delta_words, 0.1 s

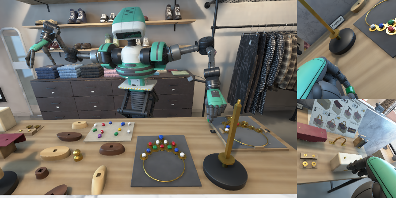R -614 110 845, 0 100 0, -61 0 -79, 96, tips 15 -12 123, 21 106 124, 4 106 125, -13 107 122, -28 104 102. L 276 352 592, -1 100 0, 9 0 100, 2, tips 15 -36 124, 15 -63 125, 7 -45 64, -11 -42 57, -22 -41 52. Base. Camera 421, -1 38 93, 100 3 0

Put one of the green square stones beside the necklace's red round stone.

R right 0 L right 55 down 1 away 5 ccw 2 close 2t501492498i501507498m500500500r500500500l500500500 B500500500
